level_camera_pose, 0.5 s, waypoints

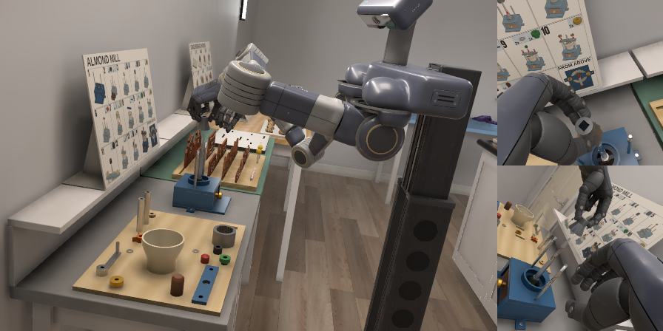R -30 333 1507, -27 85 -45, -39 -53 -75, 20, tips 15 30 124, 21 64 125, 4 64 125, -12 65 122, -28 67 109. L -95 276 1339, -1 93 37, 100 0 2, 17, tips 15 -30 124, 23 -62 125, 7 -62 125, -10 -42 56, -22 -42 51. Base. Camera 549, 4 29 96, 99 -13 0
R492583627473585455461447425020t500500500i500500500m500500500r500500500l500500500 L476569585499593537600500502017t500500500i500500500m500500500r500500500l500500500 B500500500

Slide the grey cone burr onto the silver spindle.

Ri500500499m500501499l500501500 L476571587498593537600501502002t501489497i499505498m500506498l501500500
